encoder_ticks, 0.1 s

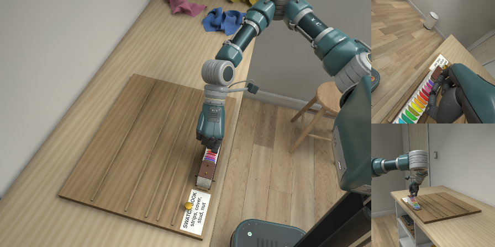R joints 105 52 -119 120 118 -40 -46, 401 -52 90, -1 2 -100, -8 100 2, 1, tips 18 34 106, 19 56 108, 6 45 63, -10 43 56, -22 41 51. Torso joints 699. Base. Camera 442 506 815, 6 -65 -75, -98 -17 7
3246,2640,696,3409,3391,1592,1527,1,18,34,106,19,56,108,6,45,63,-10,43,56,-22,41,51,699,0,0,2048

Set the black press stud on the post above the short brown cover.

3244,2553,702,3389,3383,1641,1589,0,19,40,104,20,50,105,6,45,63,-11,43,55,-21,41,51,701,0,0,2048
